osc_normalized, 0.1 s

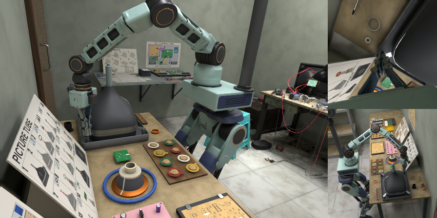R 589 -46 75, -1 0 -100, -69 -73 0, 0. Base. Camera 674 794 480, -44 -83 -34, -89 45 6

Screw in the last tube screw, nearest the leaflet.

[0.000, 0.000, 0.000, 0.003, -0.001, -0.329, 1.00, 0.000, 0.000, 0.000]
